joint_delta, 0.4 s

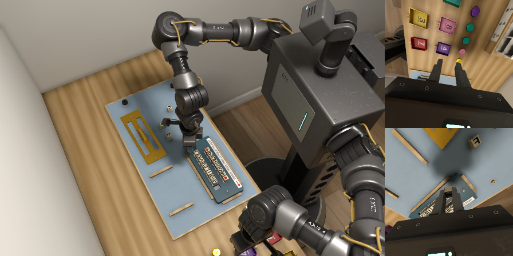R joints 106 13 -110 114 -69 8 31, 448 -93 908, 0 0 -100, -36 -93 0, 16. L joints 128 49 -122 128 -74 18 83, 419 330 998, 0 0 -100, 99 13 0, 31. Torso joints 695. Base. Camera 655 539 2061, -18 -51 -84, -94 34 -1

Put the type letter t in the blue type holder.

R488337534420499517998484 L501500500500500501500500 B500500500
